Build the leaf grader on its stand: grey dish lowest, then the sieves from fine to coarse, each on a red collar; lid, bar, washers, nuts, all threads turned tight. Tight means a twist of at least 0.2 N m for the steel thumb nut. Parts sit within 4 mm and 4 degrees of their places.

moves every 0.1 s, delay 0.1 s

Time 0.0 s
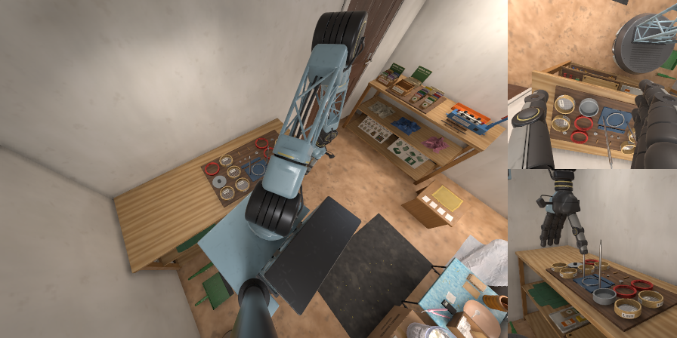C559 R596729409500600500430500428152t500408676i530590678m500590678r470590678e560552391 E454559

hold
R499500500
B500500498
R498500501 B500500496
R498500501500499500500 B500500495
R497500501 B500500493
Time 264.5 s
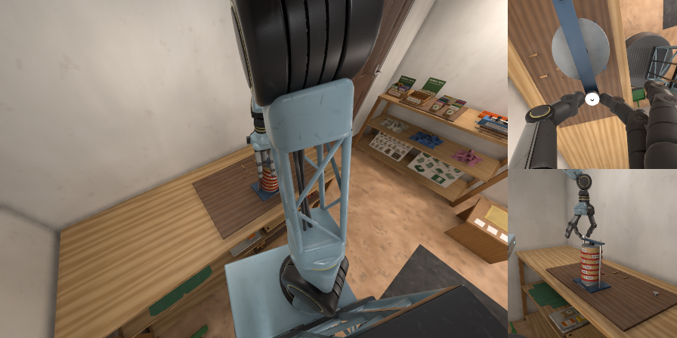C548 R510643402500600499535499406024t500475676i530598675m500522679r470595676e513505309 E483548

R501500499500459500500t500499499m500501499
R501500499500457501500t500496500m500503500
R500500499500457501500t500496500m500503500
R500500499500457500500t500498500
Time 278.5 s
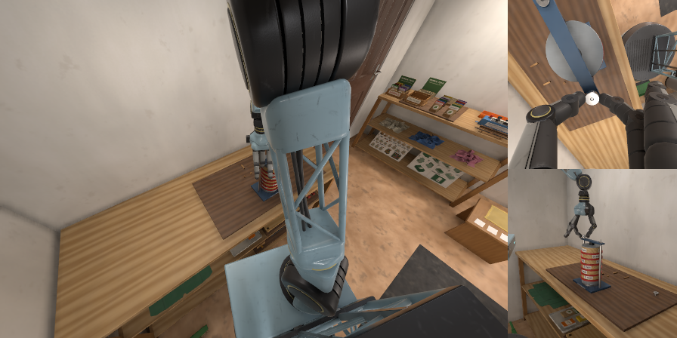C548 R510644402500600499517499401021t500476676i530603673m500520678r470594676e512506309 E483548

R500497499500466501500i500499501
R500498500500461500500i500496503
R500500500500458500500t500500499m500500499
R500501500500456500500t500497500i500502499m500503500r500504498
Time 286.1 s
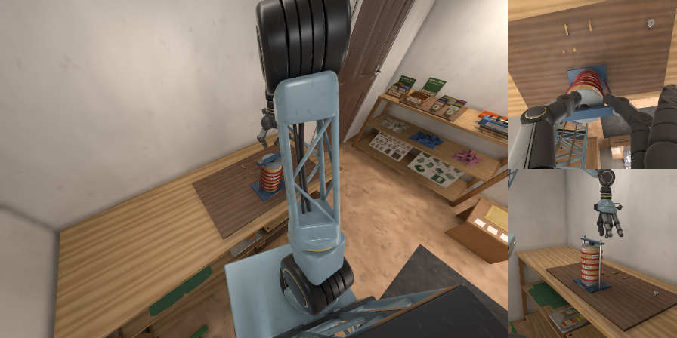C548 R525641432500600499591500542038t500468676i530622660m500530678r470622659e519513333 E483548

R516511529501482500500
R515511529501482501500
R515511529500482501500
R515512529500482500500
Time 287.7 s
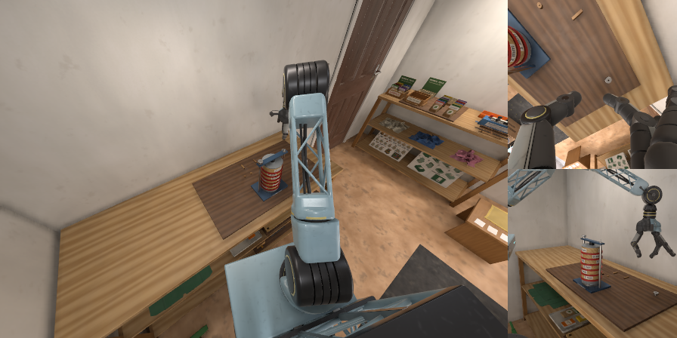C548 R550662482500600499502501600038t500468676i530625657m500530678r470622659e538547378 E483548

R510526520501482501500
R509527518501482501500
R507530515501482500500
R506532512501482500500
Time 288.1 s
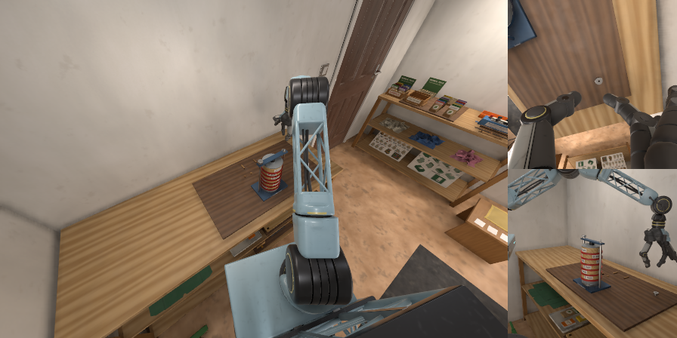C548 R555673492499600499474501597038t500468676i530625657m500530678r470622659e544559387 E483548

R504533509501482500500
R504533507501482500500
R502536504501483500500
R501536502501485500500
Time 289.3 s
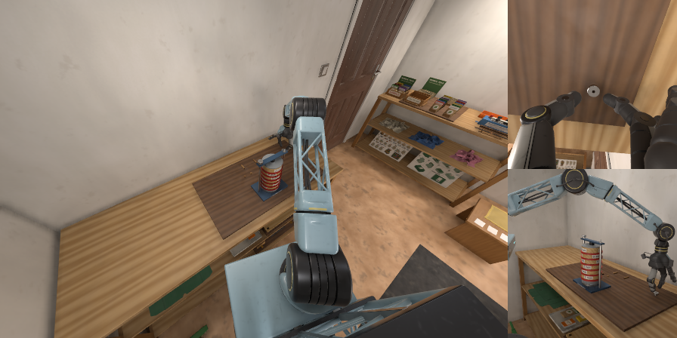C548 R557701497500600500436500577038t500468676i530625657m500530678r470622659e550577395 E483548

hold
R500499500
R500499500
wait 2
R499506500
R499512500
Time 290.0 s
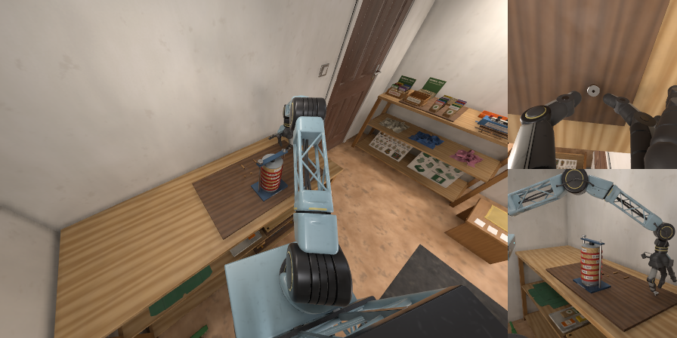C548 R557701497500600500436500577038t500468676i530625657m500530678r470622659e550577395 E483548

R499515500
R500513500
R500509500
R500506500
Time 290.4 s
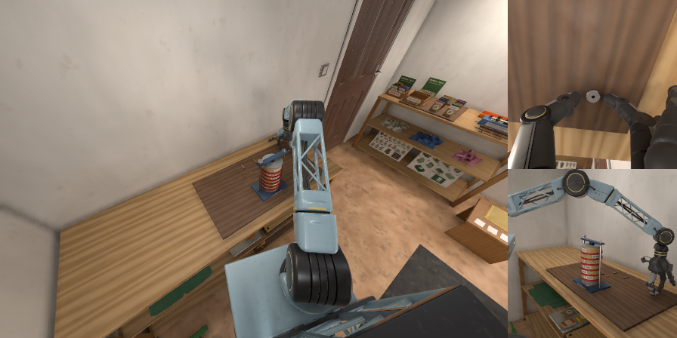C548 R557707497500600499436500577038t500468676i530625657m500530678r470622659e550581396 E483548

R500503500
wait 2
Rt500502500m500498500r500503497
Rt500506500m500494500
Rt500509500m500491500
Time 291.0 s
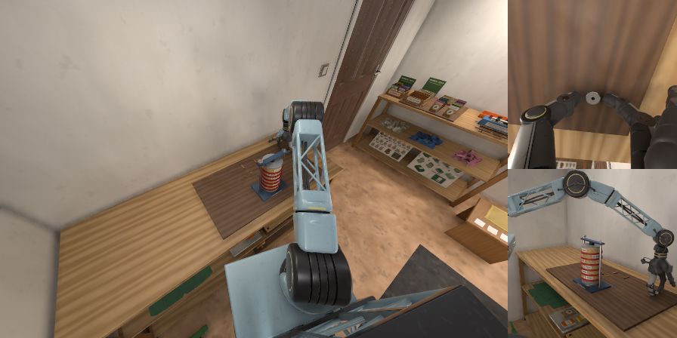C548 R557708497500600500436500577038t500468676i530625657m500529678r470622659e550582397 E483548

Rt500506500m500494500r500503497
Rt500506500m500494500
Rt500502499m500497499
Rt500505498i500497503m500492497r500502498
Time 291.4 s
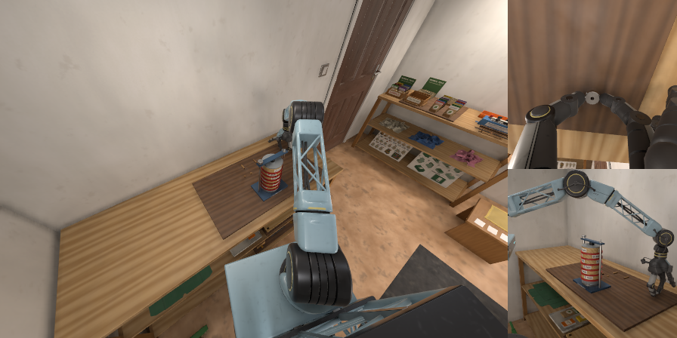C548 R557708497500600500436500577024t500475676i530625657m500523679r470621660e550582397 E483548

Rt500507497i500493506m500487495r500498502
Rt500509497i500493506m500486495r500494505
R500494500500499500500i500492506r500492506
R500487499500498500500i500492506r500492506
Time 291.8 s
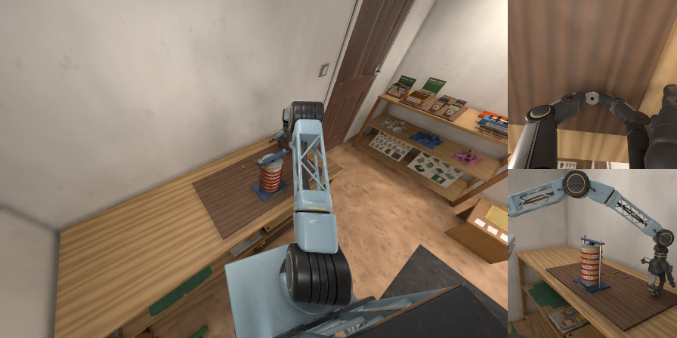C548 R557708497500600500436500577022t500476676i530620661m500521678r470618663e550582397 E483548

R500476498500496500500i500492506r500494505
R500468497500494500500i500492505r500494504
R499459494500489500500i500492505r500496502
R498454489500485500500i500492505r500498501
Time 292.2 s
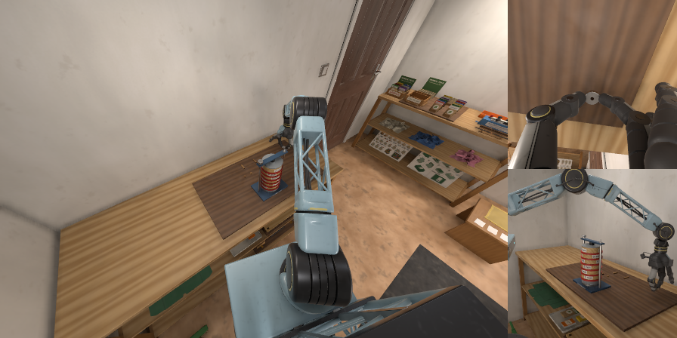C548 R557699496500600500432500573021t500476676i530611668m500521678r470610669e550575394 E483548

R496452483500484500500i500492505
R495453478500483500500i500492504
R494456473499483500500e500458474
R494459469499483500500e500459472
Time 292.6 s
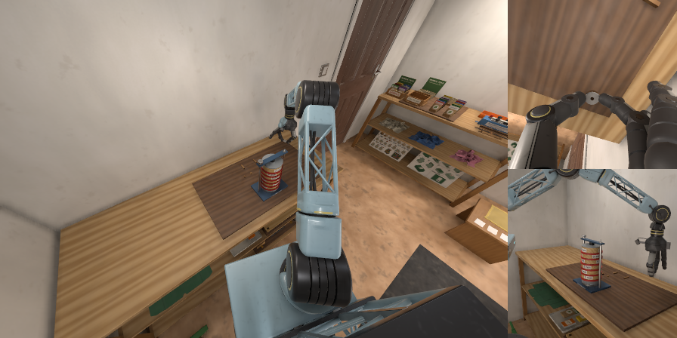C548 R555679489500600501416500554021t500476676i530601674m500521678r470603673e552558385 E483548

R493463465499483500500i500496502e501459469
R492466461499484501500e502460467
R491468459499483501500
R491470458499483500500
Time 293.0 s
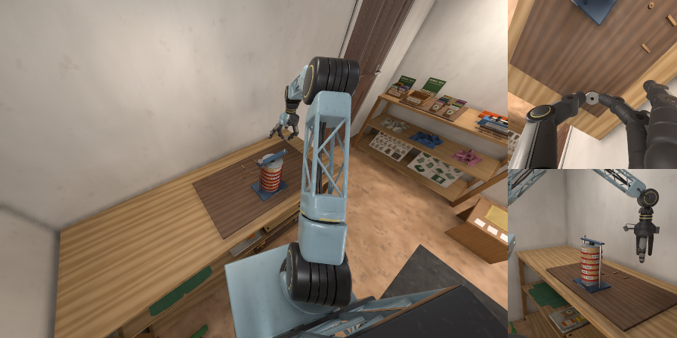C548 R552663474500600501405499531021t500476676i530596676m500521678r470603673e552540371 E483548

R491471458499483500500
R491471458499483500500
R491471458499483500500
R491471458499483500500
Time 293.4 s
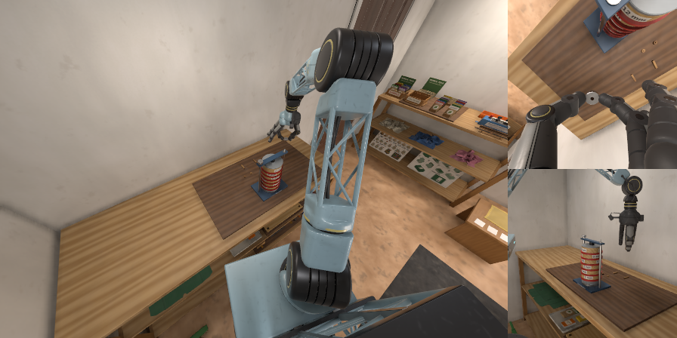C548 R549650456500600501400500505021t500476676i530595677m500521678r470603673e553524355 E483548

R491471457499483500500
R491472457499484501500
R491476459498486501500
R492481463498489500500
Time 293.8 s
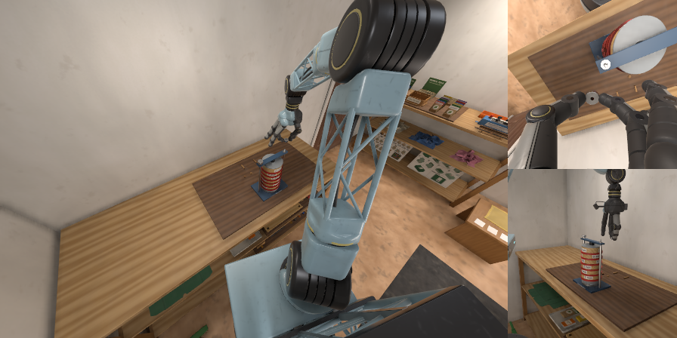C548 R545637438500600501402500480021t500476676i530595677m500521678r470603673e552512336 E483548

R494491474499494500500
R496500484499496500500
R498503494499492500500
R500502499499484500500
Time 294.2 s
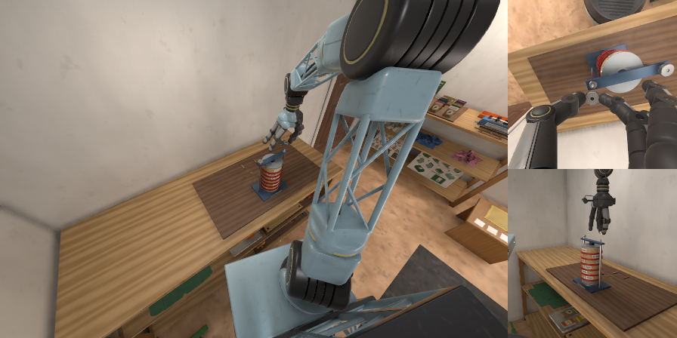C548 R542633426500600501405500468021t500476676i530595677m500521678r470603673e551507325 E483548

R500500500499474501500
R500500500500467501500
R501500500500462500500
R500500499500458500500
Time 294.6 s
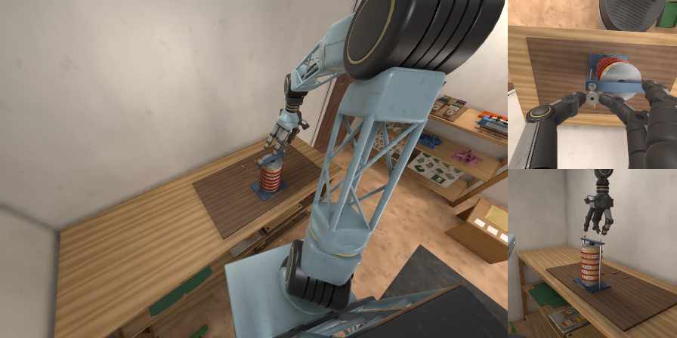C548 R542633425499600500423499437021t500476676i530595677m500521678r470603673e552507325 E483548

R499500500500457500500
R500500500500457500500
R500499500500466501500
R500500500501477501500
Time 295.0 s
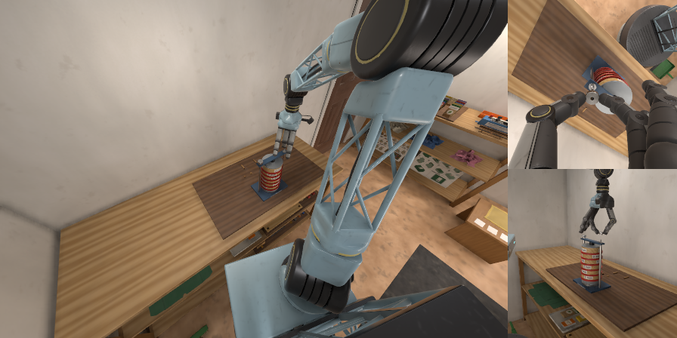C548 R542633425500600499476499403021t500476676i530595677m500521678r470603673e556508325 E483548

R500500500501483500500e509502500
R500500500500487500500
Re508502501
hold
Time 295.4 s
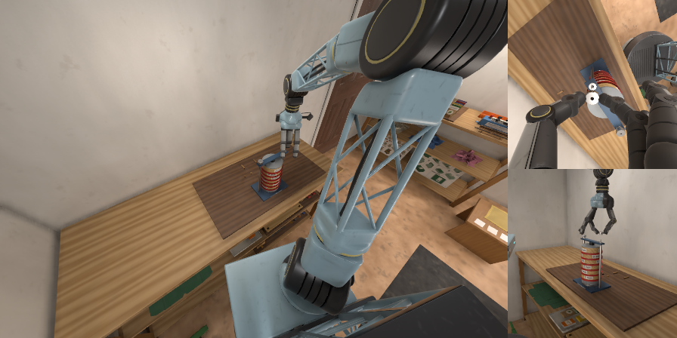C548 R542633425500600500503500400021t500476676i530595677m500521678r470603673e559508325 E483548

hold
R500499500500500500500
R500500500
R500503499
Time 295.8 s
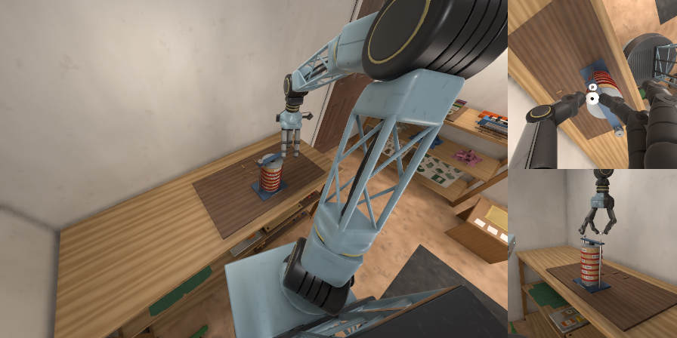C548 R542633425499600500506500400021t500476676i530595677m500521678r470603673e560509325 E483548

R499505499
R499505500
R500505500501500500500
R500505499
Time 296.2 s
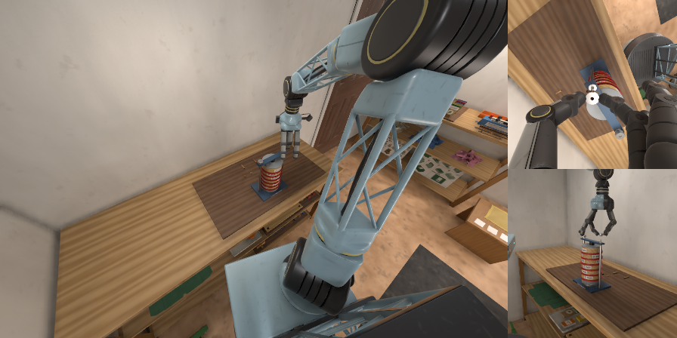C548 R542635425499600500506500400021t500476676i530595677m500521678r470603673e561509326 E483548

R500504499
R499504500
R500505500
R500505500
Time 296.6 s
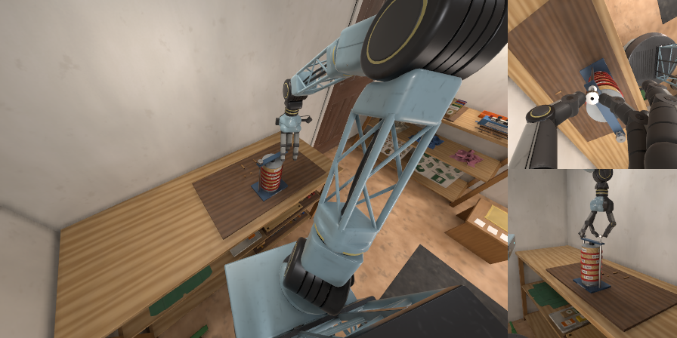C548 R542637425499600501506501400021t500476676i530595677m500521678r470603673e561509327 E483548

R500505500
R500505500
R500505500
R500505500
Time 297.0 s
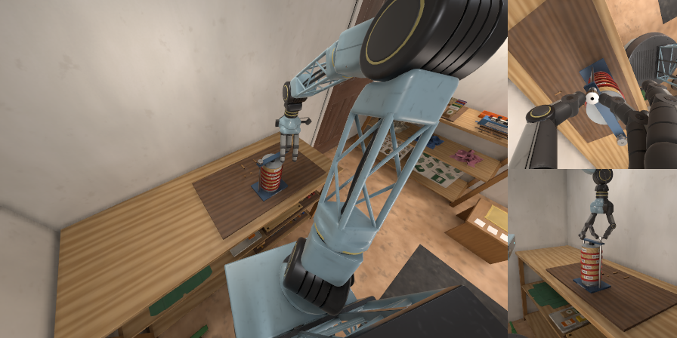C548 R542640425499600500506501400021t500476676i530595677m500521678r470603673e561510328 E483548

R500505500
R500505500
R500504500
hold
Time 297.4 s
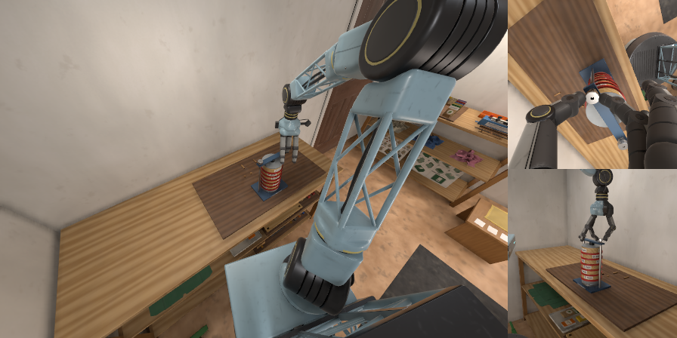C548 R542642425499600500506501400021t500476676i530595677m500521678r470603673e561510329 E483548

R500500500
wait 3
R499500500
hold
Rt500509497m500486495
R499500500500506500500t500512496m500482493
R499500500500514500500m500481493
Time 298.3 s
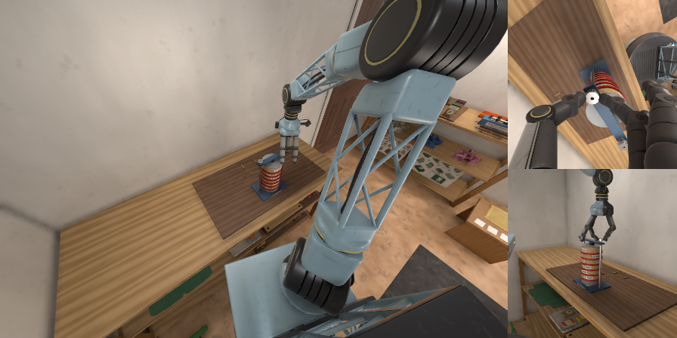C548 R542642425499600500505501400021t500477676i530595677m500521678r470603673e561510329 E483548

R499500500500524500500
R499500500500532500500
R500500500499539500500
R500500500499543500500
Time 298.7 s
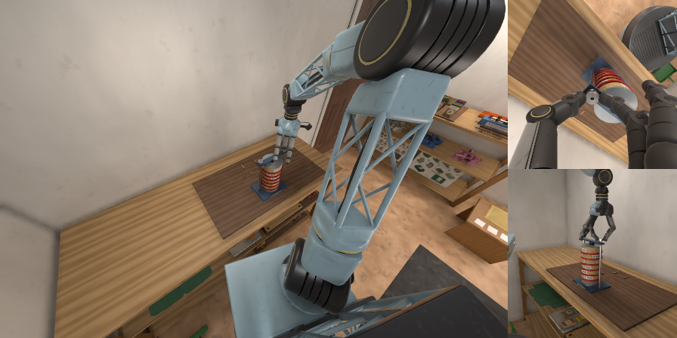C548 R542642425499600500466500406021t500477676i530595677m500521678r470603673e559510329 E483548

R500500500500544500500
R500500500500544500500
R500500500500544500500
R500500500499544500500
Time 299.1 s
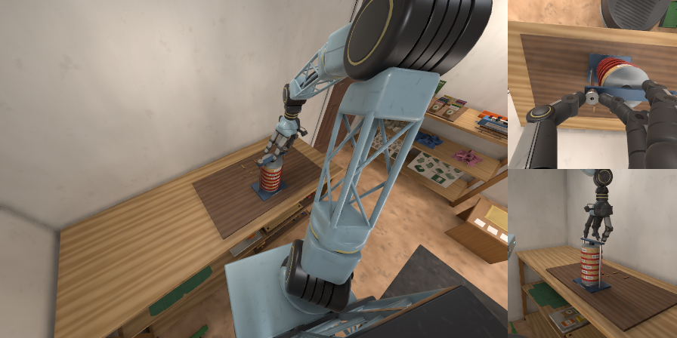C548 R542642425499600500420500441021t500477676i530595677m500520678r470603673e554509329 E483548

R501500500499545500500
R501501500500545500500
R500500500500544499500
R500500499499544499500
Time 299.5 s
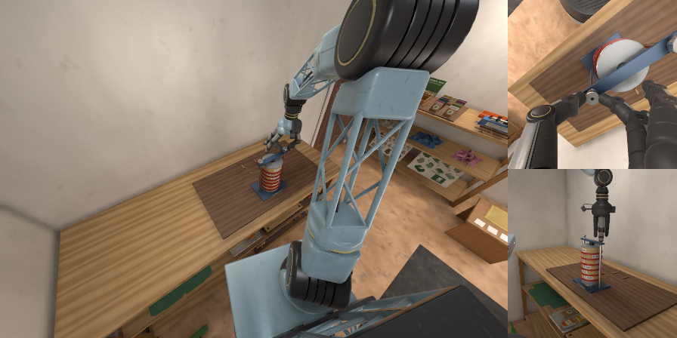C548 R542642425499600500400499504021t500477676i530595677m500521678r470603673e550509329 E483548

R501500500499543500500
R501500499500543500500
R501500499500543500500
R500500499500543500500
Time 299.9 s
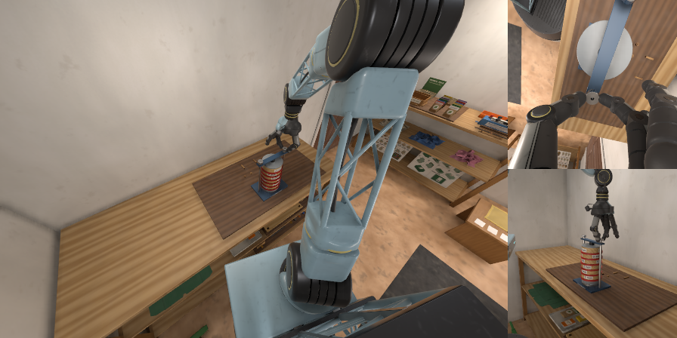C548 R543642425499600500429500570021t500477676i530595677m500521678r470603673e546509329 E483548

R500500499500542500500
R500500499500542499500
R500500499499543499500
R500500498500543500500
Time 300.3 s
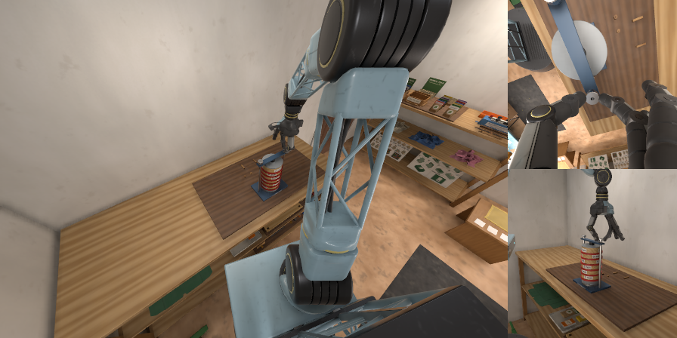C548 R543642425500600500486500599021t500477676i530595677m500521678r470603673e542509329 E483548

R500500498500542500500
R500500498500542500500
R499500499499543500500
R499500499500543500500
